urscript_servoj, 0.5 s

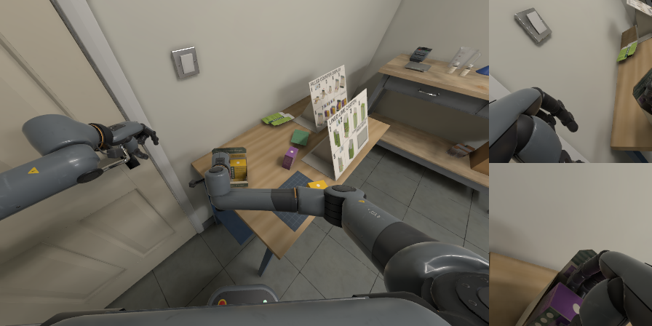R joints 50 20 -79 90 -8 -76 93, 592 82 91, 38 -1 -93, 93 2 38, 38, tips 16 18 123, 26 73 125, 6 73 125, -15 74 121. L joints -10 91 4 135 55 -42 44, 532 292 273, 24 -7 -97, -94 24 -25, 24, tips 17 -19 124, 26 -74 125, 6 -44 75, -13 -41 67. Torso joints 686. Base. Camera 129 -3 639, 66 -3 -75, -4 -100 0
servoj([0.8705, 0.3550, -1.3727, 1.5720, -0.1385, -1.3301, 1.6160]) # right
rq_move(153) # right
set_thumb([0.016, 0.018, 0.123]) # right
set_index([0.026, 0.073, 0.125]) # right
set_middle([0.006, 0.073, 0.125]) # right
set_ring([-0.015, 0.074, 0.121]) # right
servoj([-0.1757, 1.5862, 0.0705, 2.3484, 0.9519, -0.7315, 0.7605]) # left
rq_move(192) # left
set_thumb([0.017, -0.019, 0.124]) # left
set_index([0.026, -0.074, 0.125]) # left
set_middle([0.006, -0.044, 0.075]) # left
set_ring([-0.013, -0.041, 0.067]) # left
set_torso([0.686])
set_base([0.000, 0.000, 0.0000])

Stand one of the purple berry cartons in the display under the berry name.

servoj([0.8675, 0.3576, -1.3696, 1.5923, -0.1395, -1.3464, 1.6104]) # right
rq_move(137) # right
set_thumb([0.016, 0.015, 0.124]) # right
set_index([0.026, 0.076, 0.125]) # right
set_middle([0.006, 0.078, 0.125]) # right
set_ring([-0.015, 0.078, 0.121]) # right
set_thumb([0.017, -0.018, 0.124]) # left
set_index([0.025, -0.074, 0.125]) # left
set_middle([0.006, -0.044, 0.074]) # left
set_base([0.000, 0.000, -0.0004])
